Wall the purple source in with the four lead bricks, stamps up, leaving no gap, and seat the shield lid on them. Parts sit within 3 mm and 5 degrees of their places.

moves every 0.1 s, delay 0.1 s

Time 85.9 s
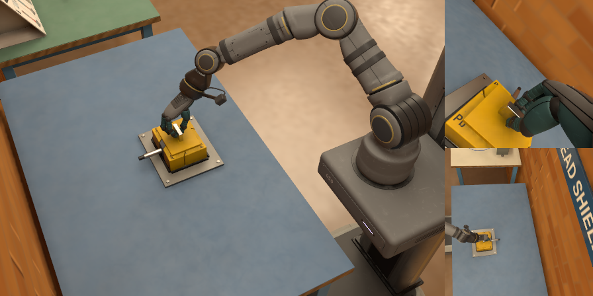C550 R467756474500600495411498455008t513528604i518549606m503549605e560677487

R501499500t500499500i500502500m500502500
Rt500498500i500502500m500503500
R500497499t500492500i500509499m500509500
R500495499t500488500i500513499m500514500
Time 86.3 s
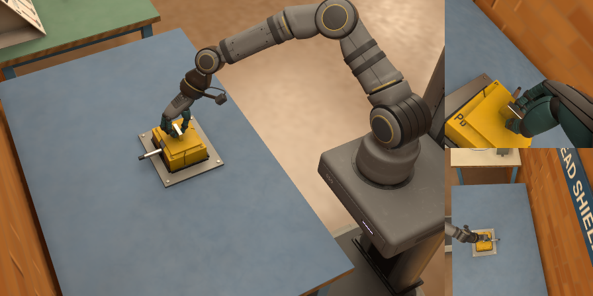C550 R467756474500600495411498455013t513526604i518552606m503552605e560677487

R500488499t500484500i500517500m500517500
R500481500t500485500i500514500m500514500
R499473500t500490500i500509500m500508500
R499467500e507489496
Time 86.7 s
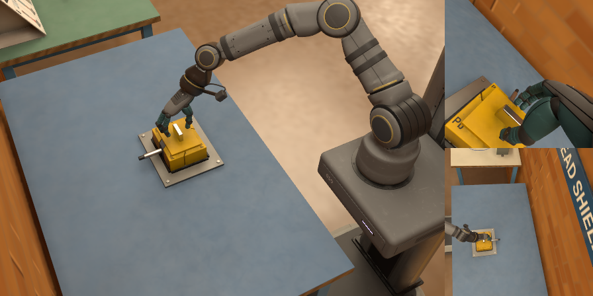C550 R467752474500600495411498455048t513510605i518569605m503570605e561675486

R499464499
R500463499
R500466499
R500471500
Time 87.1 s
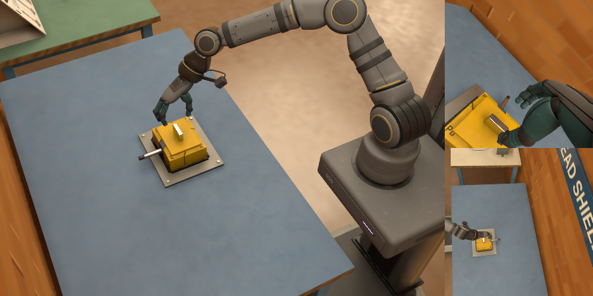C550 R467740474500600495411498455053t513507605i518572605m503572605e563671484

R499479500
R500487499
hold
hold
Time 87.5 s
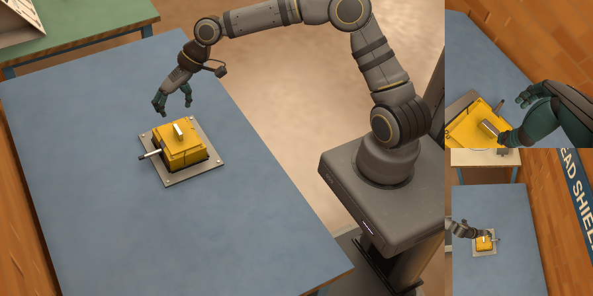C550 R467734474500600495411498455053t513507605i518572605m503572605e565669483

hold
R499500500
hold
hold
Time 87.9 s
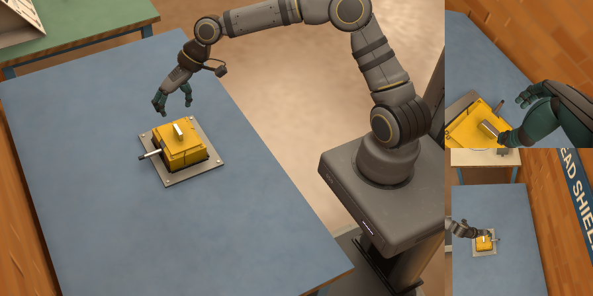C550 R467734474500600495411498455053t513507605i518572605m503572605e565668482

hold
hold
hold
hold
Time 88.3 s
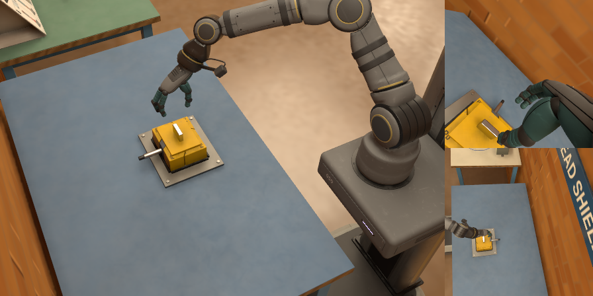C550 R467734474500600495411498455053t513507605i518572605m503572605e565668482

done
